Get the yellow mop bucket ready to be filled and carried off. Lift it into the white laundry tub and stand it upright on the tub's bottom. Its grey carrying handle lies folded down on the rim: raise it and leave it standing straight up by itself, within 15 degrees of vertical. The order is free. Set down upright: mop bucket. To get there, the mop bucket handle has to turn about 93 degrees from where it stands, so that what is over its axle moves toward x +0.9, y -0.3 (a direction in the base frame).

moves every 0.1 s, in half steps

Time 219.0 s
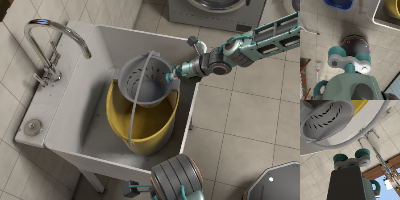C563 R501754395420558514459463417040e594669378 L500691279499600500526500597040e568663246

R539444493e559464494
R524464495e537478494
R511484498e519488497
Re506496500
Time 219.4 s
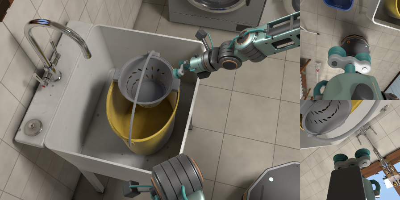C563 R506748394420558514459463417040e603663377 L500691279499600500526500597040e568663246

hold
hold
hold
hold
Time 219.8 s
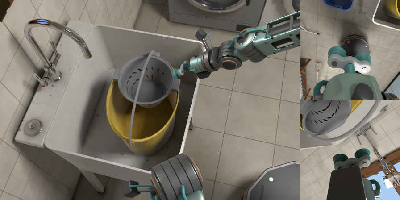C563 R506748394420559514459463417040e603663377 L500691279499600500526500597040e568663246

hold
hold
hold
hold
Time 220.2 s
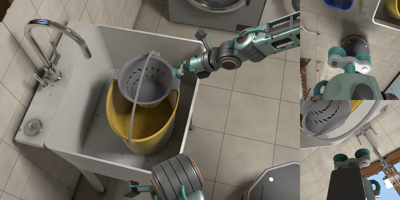C563 R506748394420559514459463417040e603663377 L500691279499600500526500597040e568663246

hold
hold
hold
hold
